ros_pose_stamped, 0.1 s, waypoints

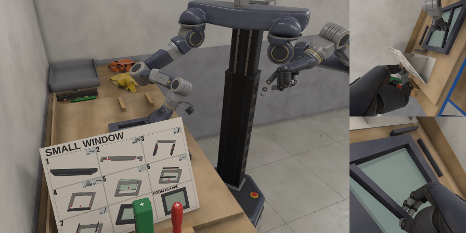R 451 -157 45, -15 -14 -98, 90 -42 -8, 6, tips 15 36 124, 23 58 125, 6 57 125, -10 43 56, -22 42 51. L 400 302 330, 42 8 -90, -47 87 -14, 0, tips 33 -78 95, 29 -110 121, 6 -40 64, -10 -38 58, -22 -37 54. Base. Camera 1279 430 749, -73 -45 -51, -52 85 -1
right_pose: {position: {x: 0.4514, y: -0.1566, z: 0.0445}, orientation: {x: 0.836, y: 0.539, z: -0.099, w: 0.018}}
right_gripper: {position: 0.0061}
right_thumb: {thumb_x: 0.0149, thumb_y: 0.0363, thumb_z: 0.1241}
right_index: {index_x: 0.0234, index_y: 0.0578, index_z: 0.1249}
right_middle: {middle_x: 0.0056, middle_y: 0.0570, middle_z: 0.1250}
right_ring: {ring_x: -0.0100, ring_y: 0.0432, ring_z: 0.0556}
right_little: {little_x: -0.0219, little_y: 0.0419, little_z: 0.0505}
left_pose: {position: {x: 0.3999, y: 0.3023, z: 0.3303}, orientation: {x: -0.252, y: 0.943, z: -0.017, w: 0.218}}
left_gripper: {position: 0.0000}
left_thumb: {thumb_x: 0.0329, thumb_y: -0.0781, thumb_z: 0.0947}
left_index: {index_x: 0.0290, index_y: -0.1097, index_z: 0.1211}
left_middle: {middle_x: 0.0056, middle_y: -0.0400, middle_z: 0.0638}
left_ring: {ring_x: -0.0098, ring_y: -0.0376, ring_z: 0.0584}
left_little: {little_x: -0.0220, little_y: -0.0372, little_z: 0.0541}
base: {forward: 0.0000, left: 0.0000, turn_left: 0.000}

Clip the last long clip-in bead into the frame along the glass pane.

right_pose: {position: {x: 0.4508, y: -0.1564, z: 0.0442}, orientation: {x: 0.837, y: 0.538, z: -0.096, w: 0.019}}
right_gripper: {position: 0.0000}
right_thumb: {thumb_x: 0.0150, thumb_y: 0.0352, thumb_z: 0.1241}
right_index: {index_x: 0.0235, index_y: 0.0588, index_z: 0.1249}
right_middle: {middle_x: 0.0058, middle_y: 0.0580, middle_z: 0.1249}
right_ring: {ring_x: -0.0103, ring_y: 0.0426, ring_z: 0.0557}
right_little: {little_x: -0.0215, little_y: 0.0419, little_z: 0.0505}
left_pose: {position: {x: 0.4003, y: 0.3028, z: 0.3302}, orientation: {x: -0.253, y: 0.942, z: -0.016, w: 0.219}}
left_thumb: {thumb_x: 0.0332, thumb_y: -0.0783, thumb_z: 0.0949}
left_index: {index_x: 0.0290, index_y: -0.1102, index_z: 0.1211}
left_middle: {middle_x: 0.0056, middle_y: -0.0398, middle_z: 0.0644}
left_ring: {ring_x: -0.0099, ring_y: -0.0376, ring_z: 0.0582}
left_little: {little_x: -0.0218, little_y: -0.0373, little_z: 0.0541}
